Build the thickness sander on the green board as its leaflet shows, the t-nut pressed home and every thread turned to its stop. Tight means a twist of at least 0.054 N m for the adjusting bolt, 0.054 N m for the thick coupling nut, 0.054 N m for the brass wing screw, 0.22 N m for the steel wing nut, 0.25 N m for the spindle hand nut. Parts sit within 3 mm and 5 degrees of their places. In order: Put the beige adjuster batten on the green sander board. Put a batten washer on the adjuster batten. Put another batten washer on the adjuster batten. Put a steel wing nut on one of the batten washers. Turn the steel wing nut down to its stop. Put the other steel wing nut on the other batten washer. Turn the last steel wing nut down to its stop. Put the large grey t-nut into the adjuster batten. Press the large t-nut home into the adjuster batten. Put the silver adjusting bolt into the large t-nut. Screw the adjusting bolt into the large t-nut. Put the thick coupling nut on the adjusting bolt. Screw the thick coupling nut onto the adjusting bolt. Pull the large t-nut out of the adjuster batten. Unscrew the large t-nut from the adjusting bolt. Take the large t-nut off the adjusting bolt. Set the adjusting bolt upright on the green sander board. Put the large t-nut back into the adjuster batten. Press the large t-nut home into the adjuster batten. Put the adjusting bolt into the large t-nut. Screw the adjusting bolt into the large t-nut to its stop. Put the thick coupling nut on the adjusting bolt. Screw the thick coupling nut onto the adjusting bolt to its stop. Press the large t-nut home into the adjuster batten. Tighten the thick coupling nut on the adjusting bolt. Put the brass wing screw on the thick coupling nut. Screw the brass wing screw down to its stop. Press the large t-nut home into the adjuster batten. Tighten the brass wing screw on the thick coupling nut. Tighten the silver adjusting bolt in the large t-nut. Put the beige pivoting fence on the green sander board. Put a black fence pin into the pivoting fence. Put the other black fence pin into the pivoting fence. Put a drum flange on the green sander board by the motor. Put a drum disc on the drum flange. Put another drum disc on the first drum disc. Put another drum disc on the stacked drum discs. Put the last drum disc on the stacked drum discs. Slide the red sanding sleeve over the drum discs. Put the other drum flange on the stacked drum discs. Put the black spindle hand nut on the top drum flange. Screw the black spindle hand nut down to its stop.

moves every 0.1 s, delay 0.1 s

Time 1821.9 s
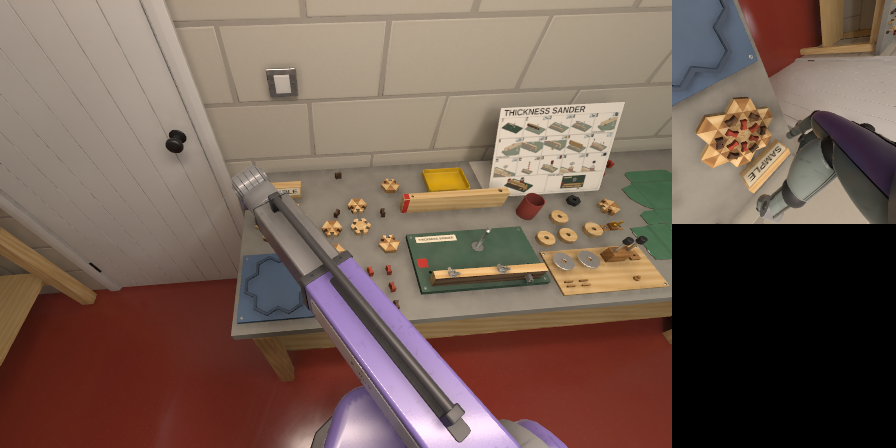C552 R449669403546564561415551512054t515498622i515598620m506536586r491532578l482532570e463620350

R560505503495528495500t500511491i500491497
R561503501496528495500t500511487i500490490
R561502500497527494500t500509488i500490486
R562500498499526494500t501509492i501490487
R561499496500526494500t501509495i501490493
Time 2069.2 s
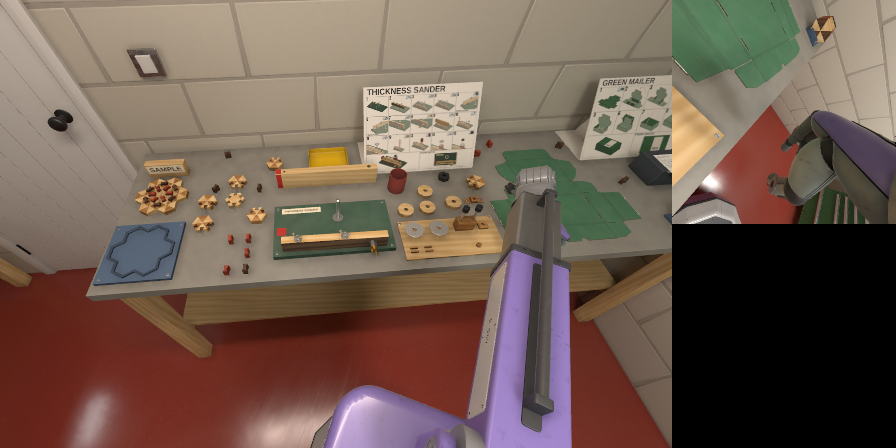C552 R630681364484590460598519503018t514522622i515574623m507536587r492532578l482532570e600627357

B506425500
B505428500
B505431500
B505435500
B505437500
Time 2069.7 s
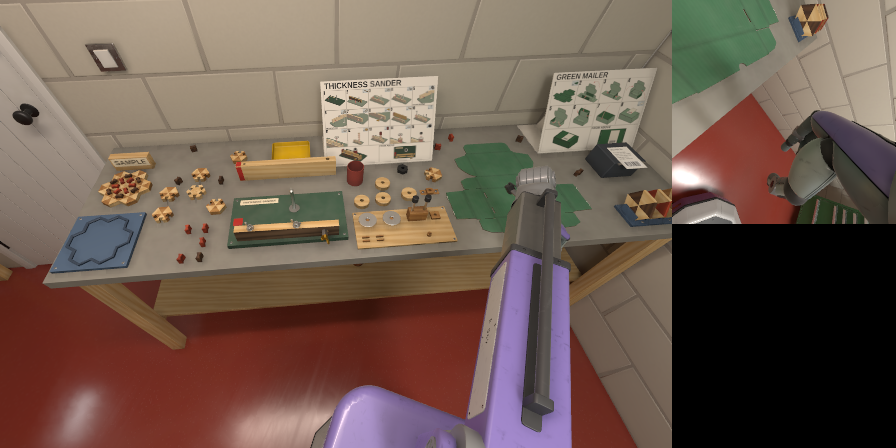C552 R630681364484590460598519503018t514522622i515574623m507536587r492532578l482532570e600627358

B504442500
B504446500
B504450500
B503456500
B502461500
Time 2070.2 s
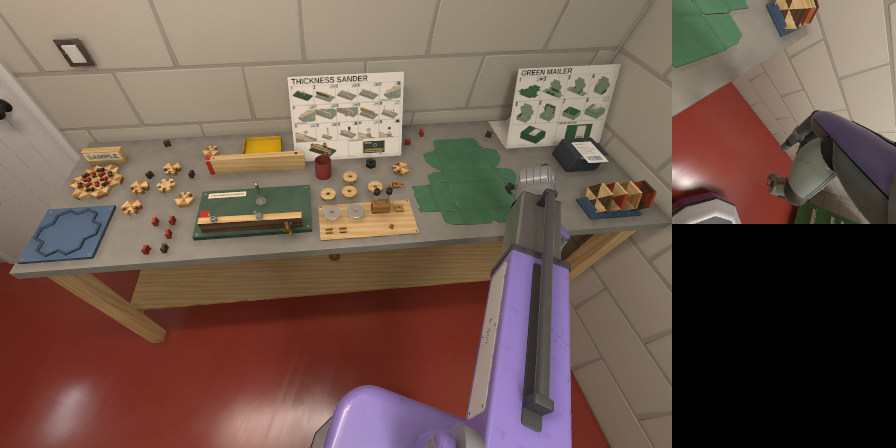C552 R630681364484590460598519503018t514522622i515574623m507536587r492532578l482532570e600627358

B502466500
B502472500
B502478500
B501484500
B501490500
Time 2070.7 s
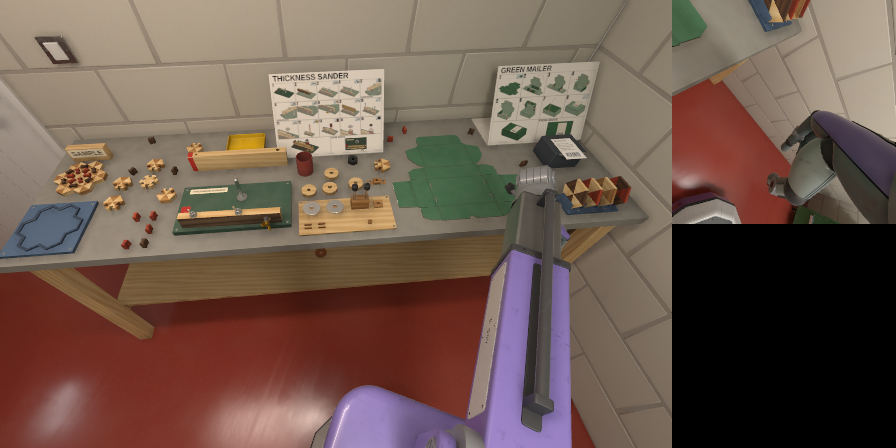C552 R630681364484590460598519503018t514522622i515574623m507536587r492532578l482532570e600627358

hold
hold
hold
hold
hold
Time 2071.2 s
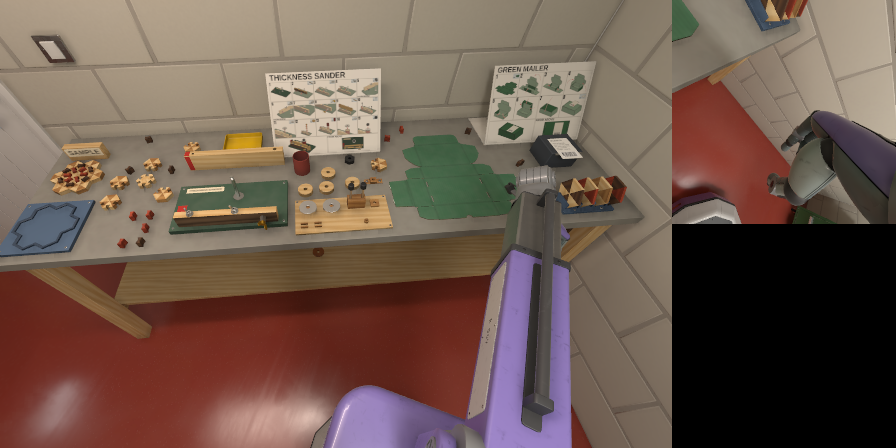C552 R630681364484590460598519503018t514522622i515574623m507536587r492532578l482532570e601627357

R500502499
R500507499e500508500
R500515499e500516500
R500523499e501523501
R500528499e500528500
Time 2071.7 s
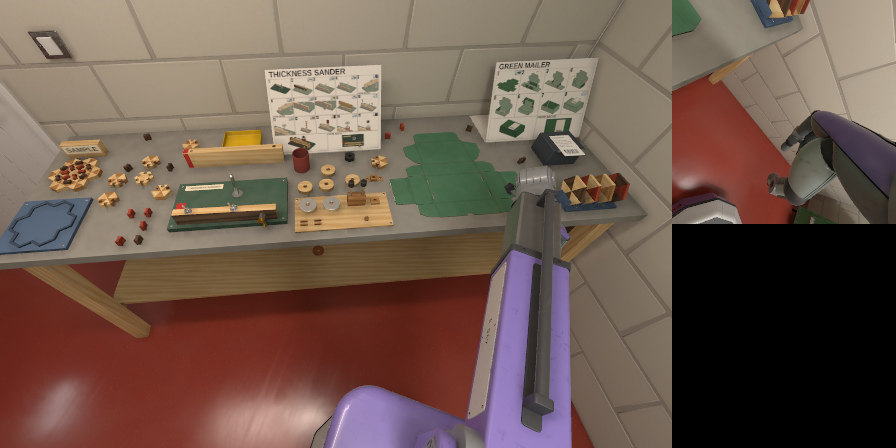C552 R630681364484590460598519503018t514522622i515574623m507536587r492532578l482532570e600626357

R500529499e500529500
R500525499e500526500
R500523499e500524500
R500523499e500524500
R500522499e500523500
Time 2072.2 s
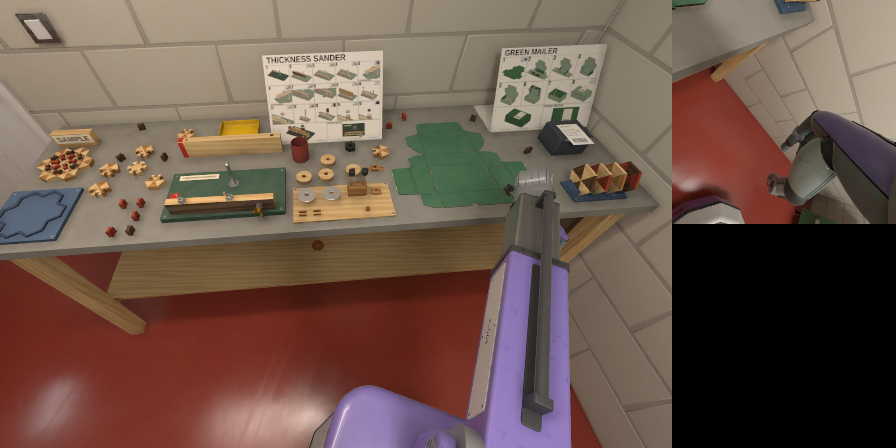C552 R630682364484590460598519503018t514522622i515574623m507536587r492532578l482532570e600627357

R500517499e501518501
R501509500
R501502500
hold
hold
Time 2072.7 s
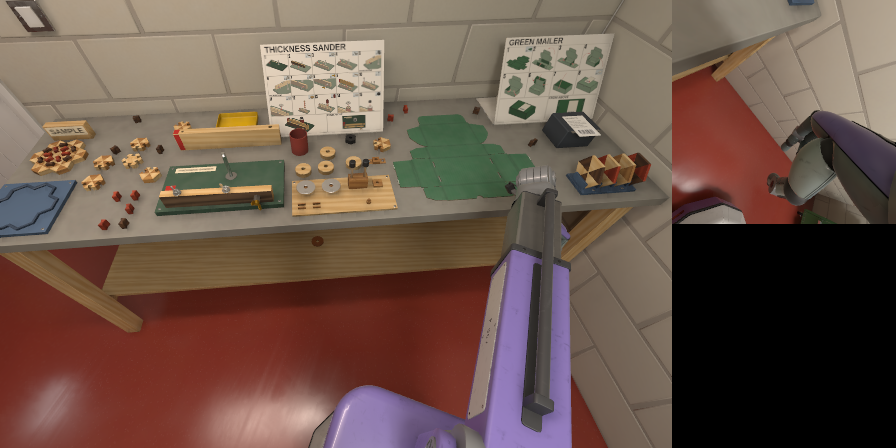C552 R630680364484590460598519503018t514522622i515574623m507536587r492532578l482532570e601627358

hold
R510493498497486497500i500502500
R519485497494472494500t500504500i500498500
R518476500492462491500
R509471504491458490500
R496467510490455489500i500497500
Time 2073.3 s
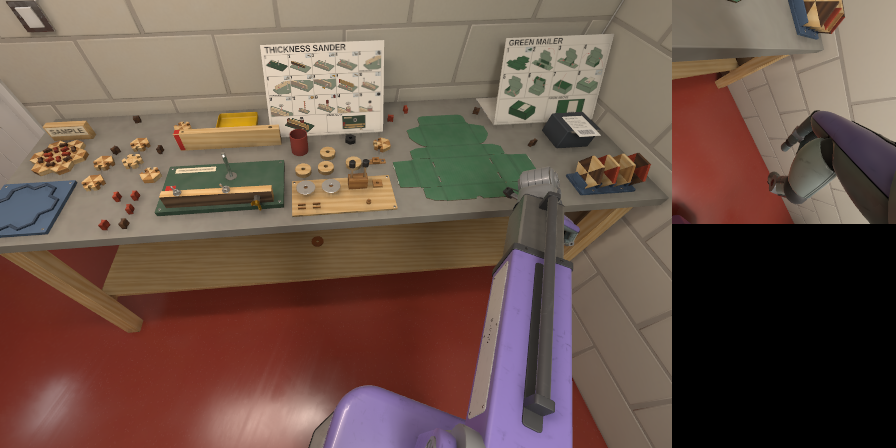C552 R637676364504587452594514532015t515524622i515573623m507536587r492532578l482532570e599625353

R485466515490454489500
R472467520491454489500
R461469521491454489500t501501500i500501500
R452474521492457490500t501506499i501497500m500500497r500499497l501500499
R446478521492460491500t500501500i500500501m499501500r500499500l501500501
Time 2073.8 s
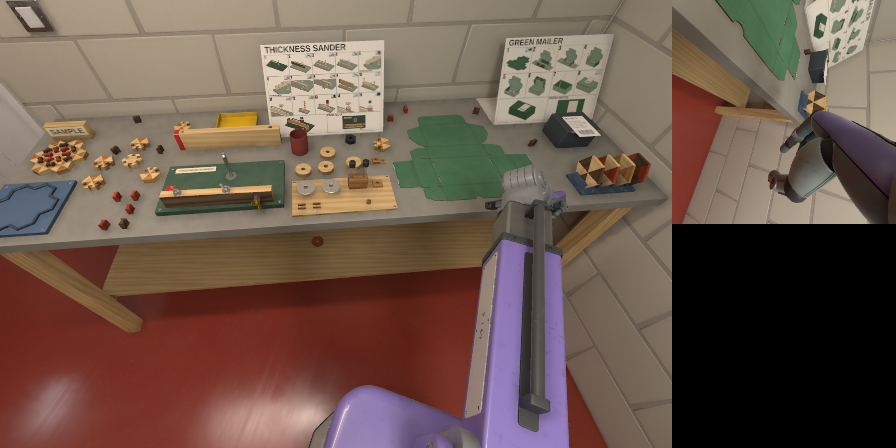C552 R629659372555574462546511588012t515525622i515570623m507536587r492532578l482532570e582616343

R444481520493464492500t500502500
R443484521493466492500t500504499i500496499m500499498r500499497l501500498
R444487523494469493500t500498501i500499500m500500501r500501500l500501501
R445489525494472494500t500497501r500501500
R445491524495474495500
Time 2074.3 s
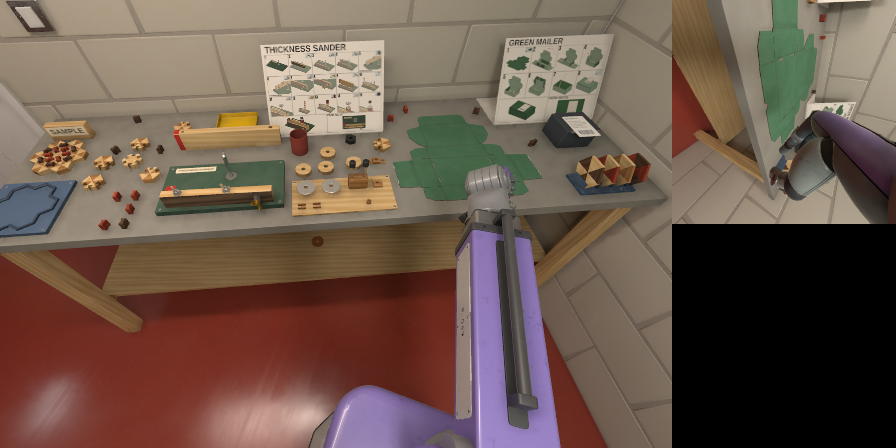C552 R603650385580560495490521597006t515530621i516567623m506536585r492531576l482532569e563612336

R444493522495475495500l500500501
R442494519495476495500
R441495516495477496500
R440497512495478496500
R439498509495478496500
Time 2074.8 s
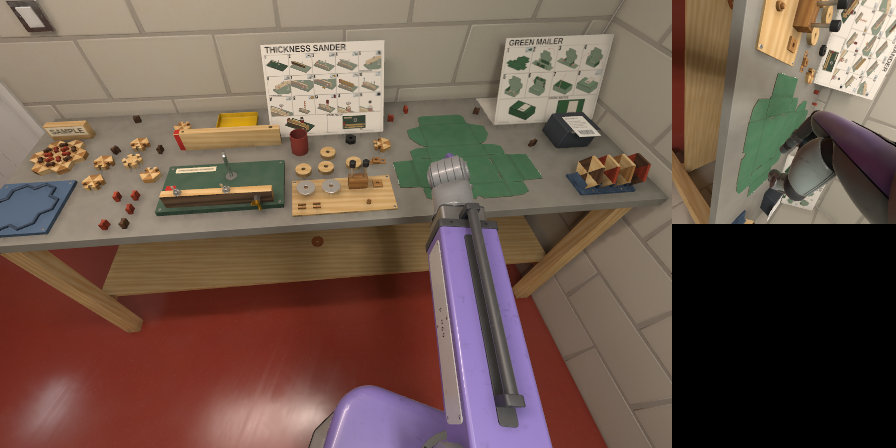C552 R575646397581553524454533583011t515526622i515569623m506536587r492532578l481532570e547609338

R439499506496479496500
R439499503496479496500
R439500500496480496500
R439502497495480497500
R439503494495480497500
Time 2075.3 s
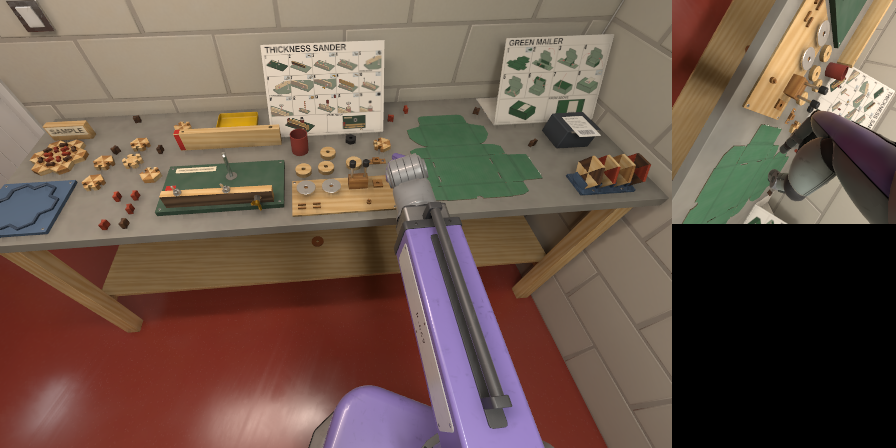C552 R544645401573549548432543559011t515526622i515569623m506536587r492532578l481532570e530608338

R440504491496481497500
R440505489496481497500
R440507486496481497500
R442507483496482496500
R442508481496482496500
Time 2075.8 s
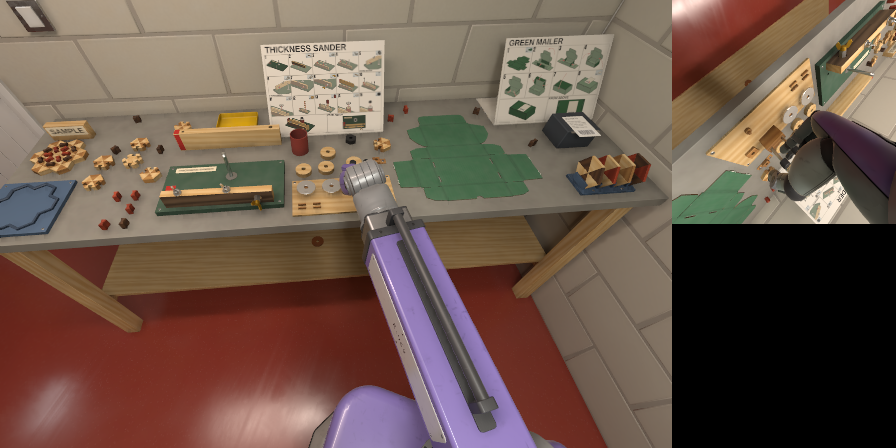C552 R514648397558549566420552531011t515526622i515569623m506536587r492532578l481532570e514608334

R443509479495482497500
R444510477495482497500
R445511476496483497500
R445512478496484497500
R443512488497489498500
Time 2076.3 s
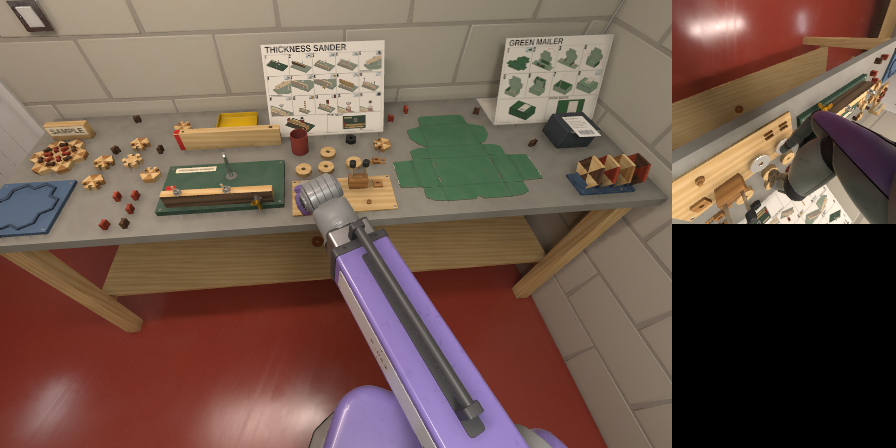C552 R484652388540550577419559503011t515526622i515569623m506536587r492532578l481532570e497610328

R440512499498494500500
R439513506
R441514509
R444517511
R447520512
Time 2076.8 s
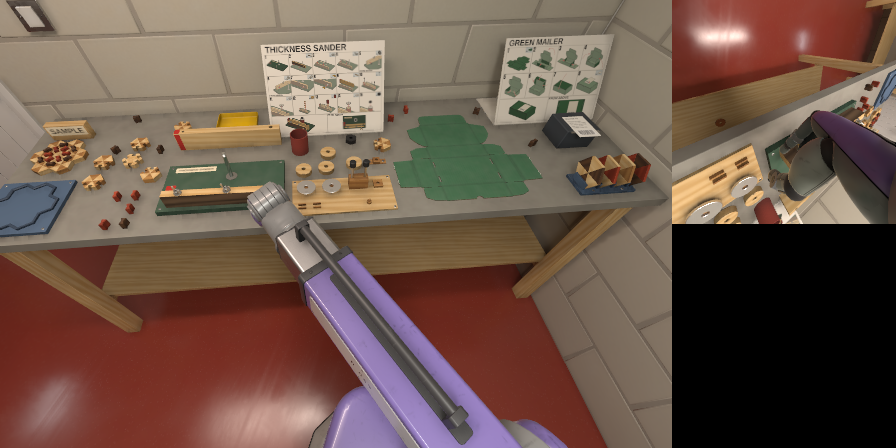C552 R455659387533551579421561494011t515526622i515569623m506536587r492532578l481532570e474615331

R459521513
R473520513
R487512508
hold
R500499500
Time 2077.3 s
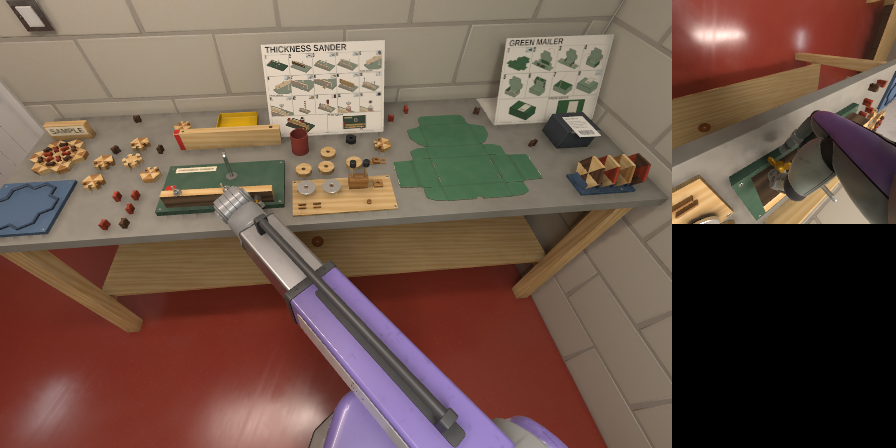C552 R437669393533551579421560494011t515526622i515569623m506536587r492532578l481532570e458622339

R501499500
hold
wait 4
R502499500
hold
hold
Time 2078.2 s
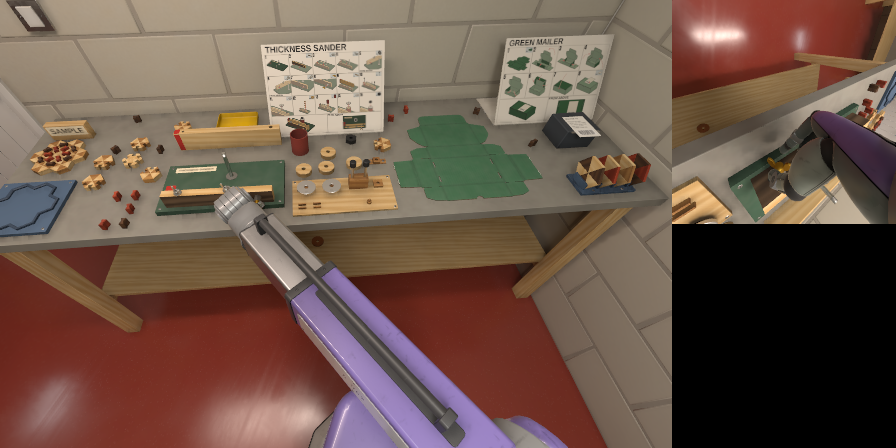C552 R437669394532552579420560493011t515526622i515569623m506536587r492532578l481532570e458623339

hold
R501500504500500502500
R501501509500500503500
R501501512500500503500
R500500511
R499500508
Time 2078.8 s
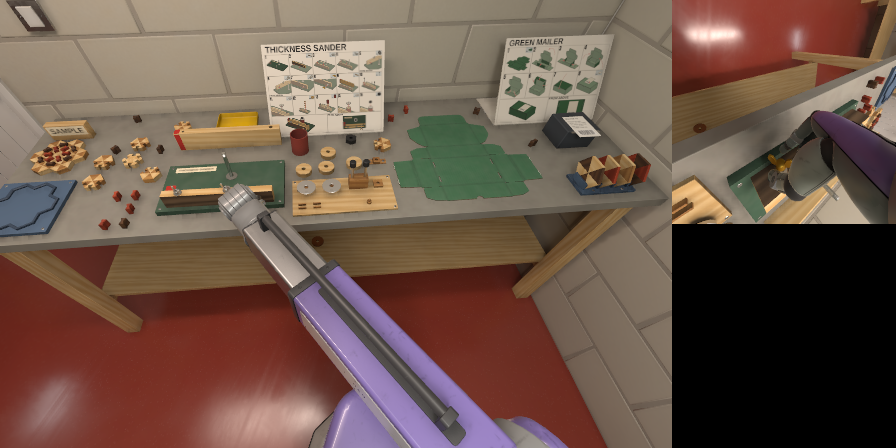C552 R437669397531553579419558494011t515526622i515569623m506536587r492532578l481532570e459623342

R500499506
hold
hold
hold
hold
hold
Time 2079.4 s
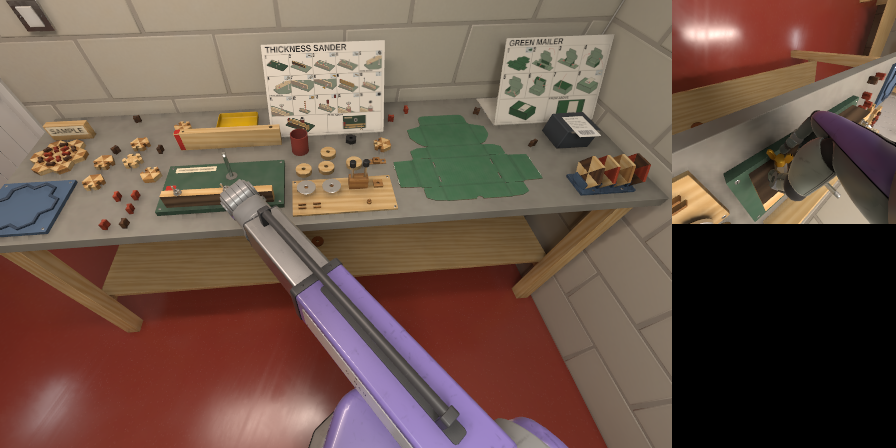C552 R437669399531553579418557493011t515526622i515569623m506536587r492532578l481532570e458623344

R500499500t500505500i500495500
R499499500t500506499i500493499
Rt500506499
Rt500505500i501496500
Ri500499500
Rt500503500i500504500
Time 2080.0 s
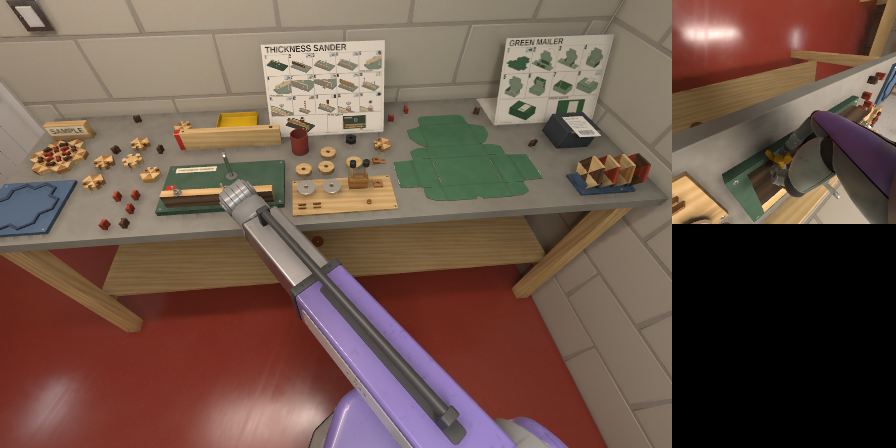C552 R436669399531553579418557493001t515533622i516563622m506536587r492532578l481532570e458623344

Rt500502499i500498500r500499500
Rt501505498i501494499m500499496r500499497l501499497
Rm500498496r500499496l502499496
Rt501506498i501494499m500498496r500499496
R501499499m501498496r500499496l501499496
Rm501498496r500499496
Rt500506498m500499496r500499496l501500497
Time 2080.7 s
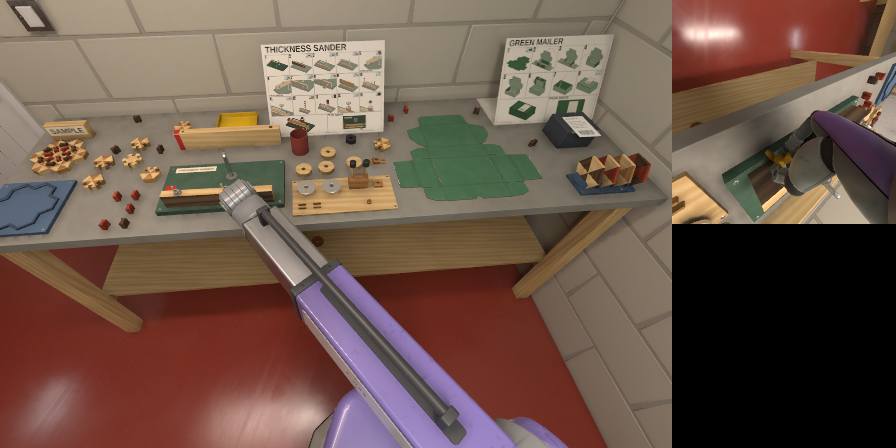C552 R436669399531553579418557493000t515534622i516561622m506534582r492530574l483531566e458623344

Rm500499496r500499496l501500498
hold
hold
R501499499500500502500t501510497i501490498m500500498r500500497l501501499
R501498499499500505500t502515494i502486496m500500497r500500496l501501498
R502498500499500507500i502486496m500500497l501500497
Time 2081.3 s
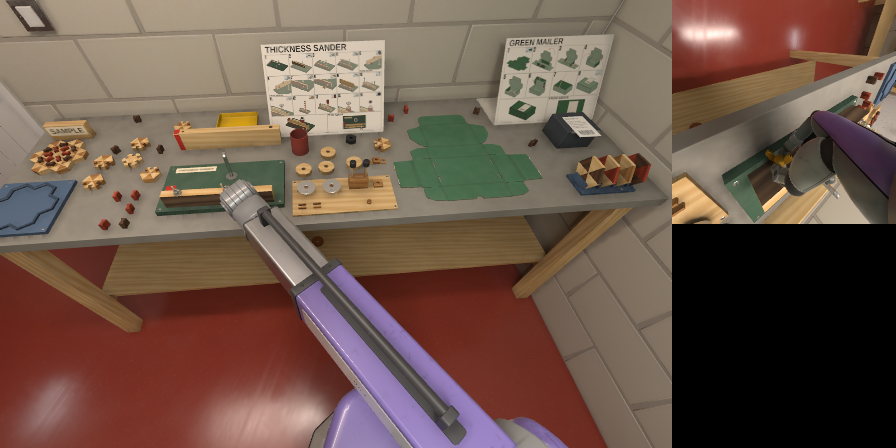C552 R436669399530553579417556493000t515535622i516561622m507533576r492529569l483531561e458623344

R502498500499500507500t502516494i502485496m500500496r500500496l501500497
R501499499500500506500r499500496
R501499499500500504500m500500497l500500499
R501499499500500503500
hold
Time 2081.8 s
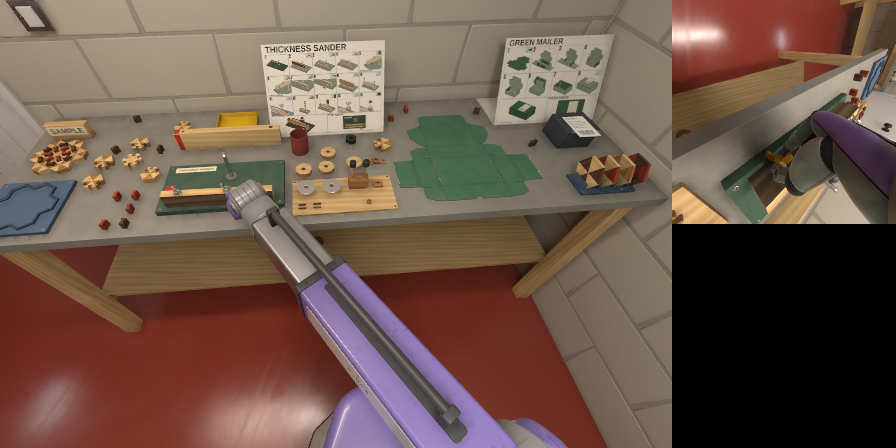C552 R437669399525557579412548493000t514535621i516560622m507533571r492529565l483531557e462624344

hold
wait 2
R501498500500500502500
R501498500500500505500
R502498500499500507500
R502498499499499507500t504515495i502486496m500500499r500500498l501500500
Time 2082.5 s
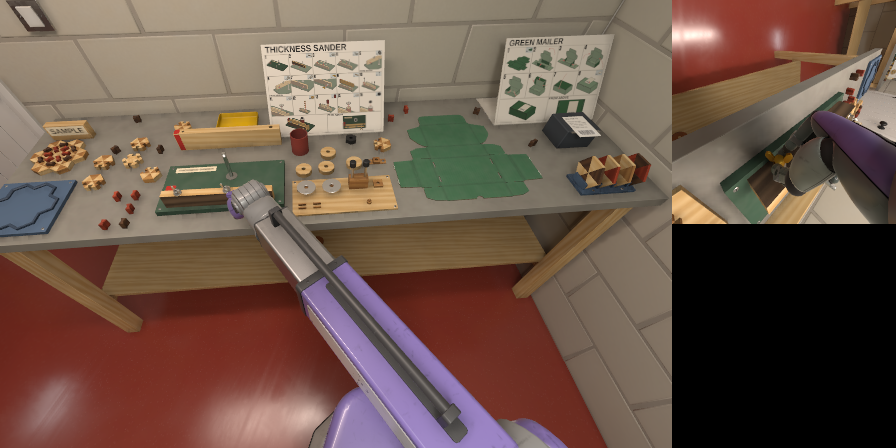C552 R436669399523558579411544493000t514535621i516560622m507533571r492529565l482531557e464624344

R502499499500499506500
R501499499500500505500
hold
hold
hold
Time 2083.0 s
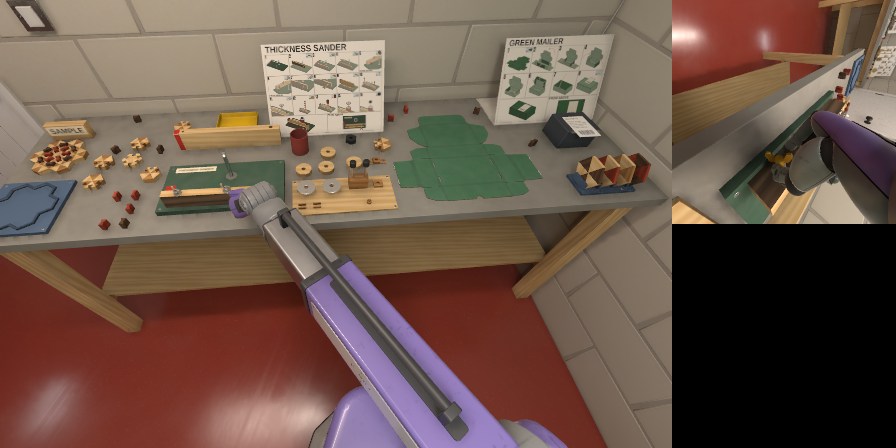C552 R437669399517560578407536493000t514535622i516560622m507533570r492529564l483531557e468625344

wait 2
R501499500500500503500
R502498500500500505500
R502498500499500507500
R502498500499500507500
R502499500500499506500
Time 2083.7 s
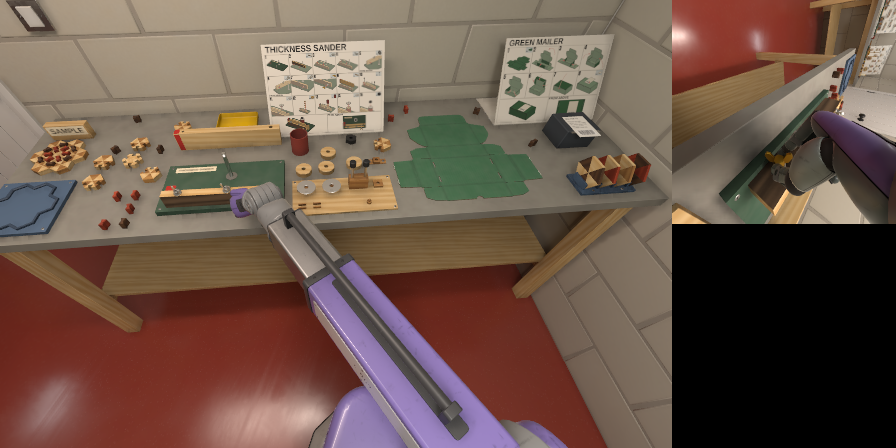C552 R437669399513562578405530492000t514535622i516560622m507533570r492529564l483531557e470625344

R501499499500499505500
Rt505516494
hold
hold
hold
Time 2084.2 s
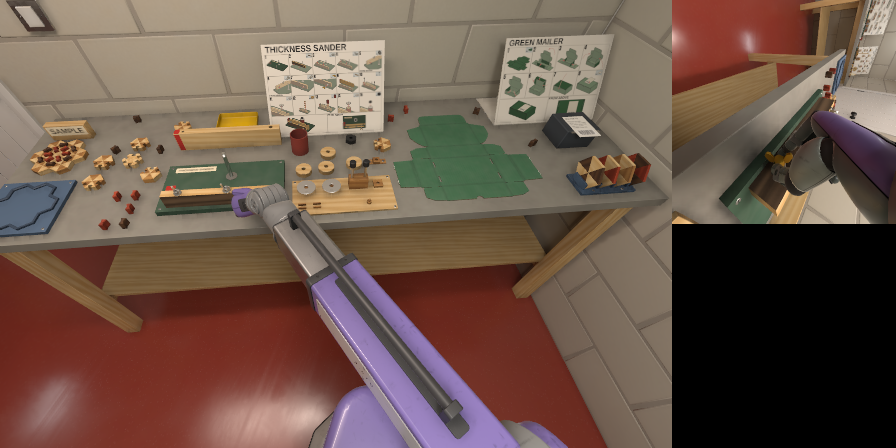C552 R437669399509563577403525492000t514535622i516560622m507533570r492529564l483531557e472626344

R501499500
hold
hold
R501499500500500503500
R502498500500500505500
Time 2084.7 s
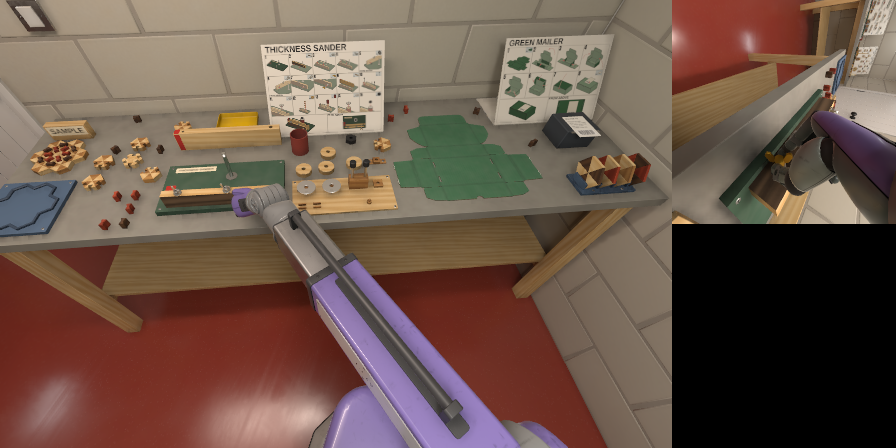C552 R437669399509563578403525492000t515535622i516560622m507533570r492529564l483531557e472626344

R502498500499500507500
R502499500499500507500
R502499499500500506500
R501499499500500505500
hold
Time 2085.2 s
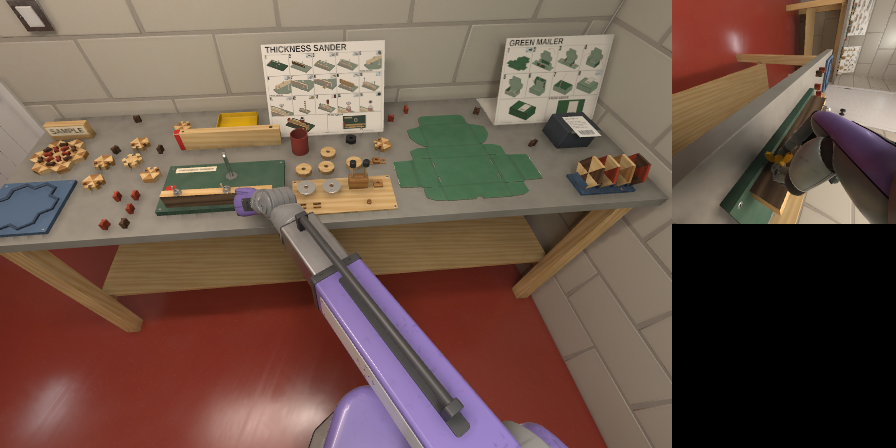C552 R437669399503563577401515492000t515535622i516560622m507533570r492529564l483531557e476628344

hold
R501499500500500501500
hold
hold
R500499499500500495500t504512496i501490498r500500499
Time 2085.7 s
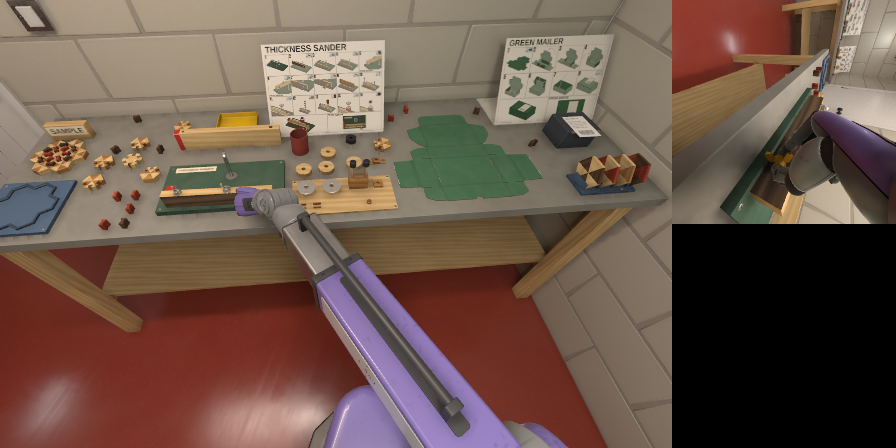C552 R437669399502564577401512492000t515535622i516560622m507533570r492529564l483531557e477628344

R500499499501500491500t501504499i500497499
R499499499501500488500t500499500i500501500r499500500l499500500
R499499500501500488500r499500500l499500500
R500499500501500492500t500499500r500501500l501500500
R500499499500500496500i500501500r501500500l501500500
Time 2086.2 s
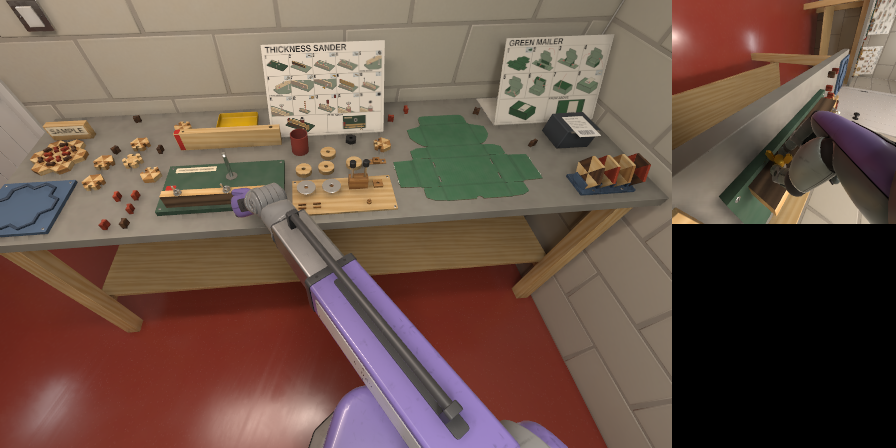C552 R437669399512562578405529492000t515533622i516562622m507533570r492529564l481531557e471626344

R501499499500500498500t500497499i500503500
Rt500493500i499507501m500500504r500500503l500500502
Rm500501505l500500508
Ri499504500m500502511r499501510l501500508
Ri500501500m500501506r499501508l500501508
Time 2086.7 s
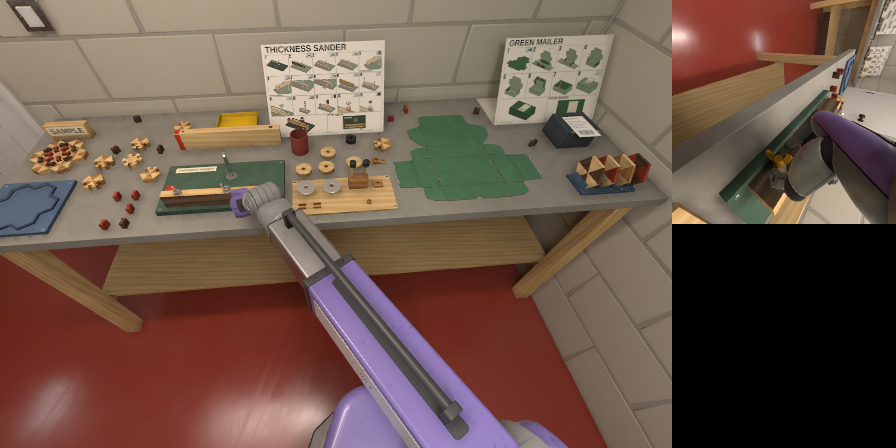C552 R437669399514561578405531492008t515527622i515569623m507533574r492529567l482530561e470625344

Rm500501504r499502505
Rm499501506r500501503l500502504
Rm499502507r500501503l500501502
Rm500501505l500501502
R500499500501500495500m500501503l500501502
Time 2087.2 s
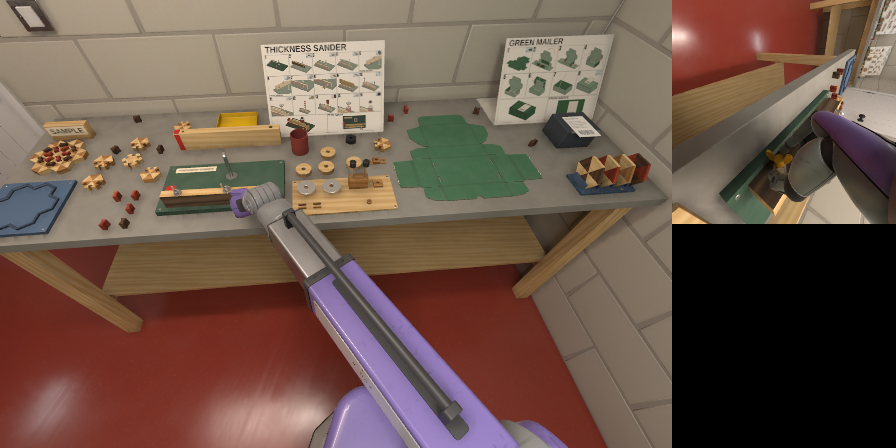C552 R437669399514561578405531492011t515526622i515569623m506535585r492531577l482532568e470625344

R499500499501500486500r500500501l500500503
R498500499502500480500l500500501
R498500499502500480500l500500501
R499499500501500485500
R500498499500500492500
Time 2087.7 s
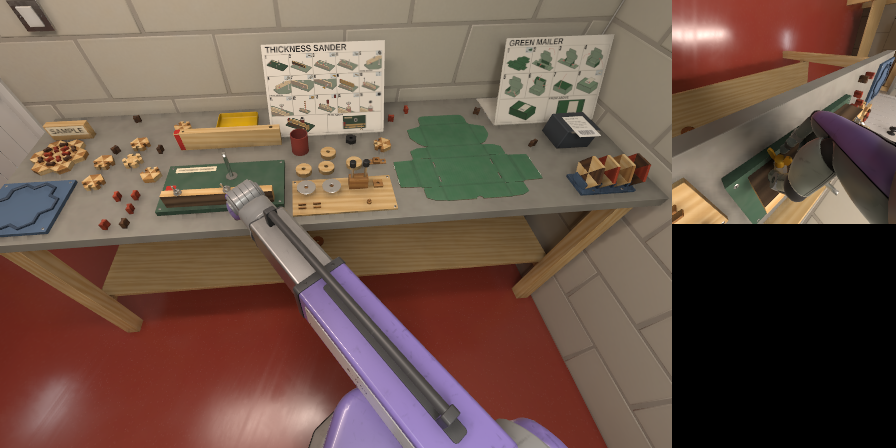C552 R437670399528554579416554493011t515526622i515569623m506536587r492531578l481532570e461624344

hold
hold
R500499500
hold
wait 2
R501498496
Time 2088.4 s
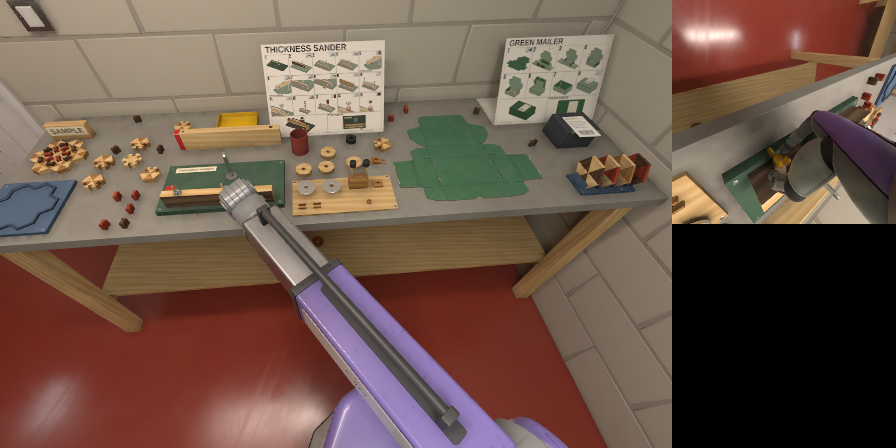C552 R436669399530553579419557493011t515526622i515569623m506536587r492531578l481532570e458623344

R502497491
R502494483
R502490479500501501500
R499485480498505505500
R496483486495511511500
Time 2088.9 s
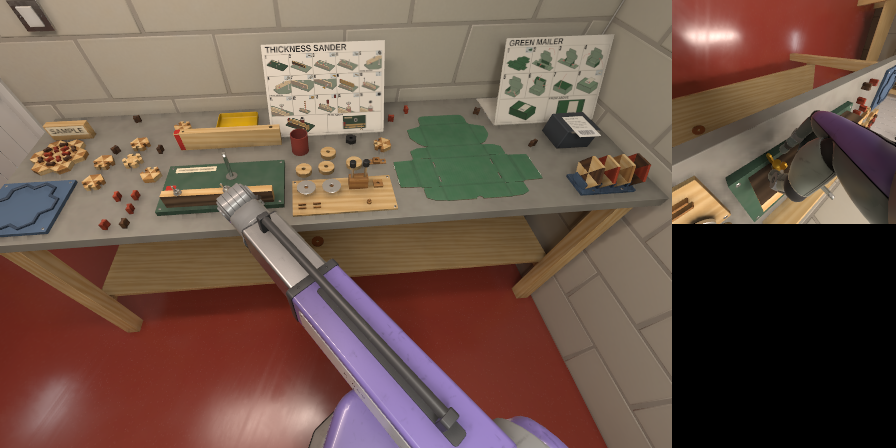C552 R437667393530554579418557493011t515526622i515569623m506536587r492531578l481532570e459621339

R495488490489521519500
R497494492484528524500
R497498493481532526500
R495499494479533525500
R493498494478534524500
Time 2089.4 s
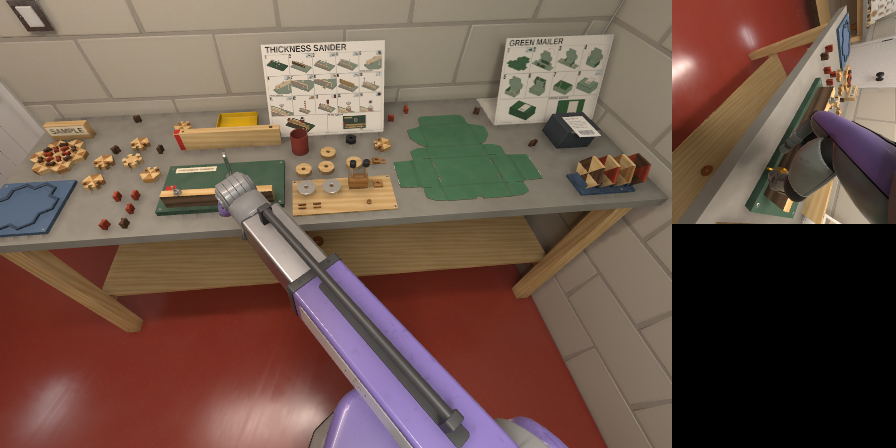C552 R434664387534581549406526522011t515526622i515569623m506536587r492531578l481532570e460615339

R492497494478534524500
R491496494478535523500
R489496495477534522500
R488495497476535521500
R488493498476535519500
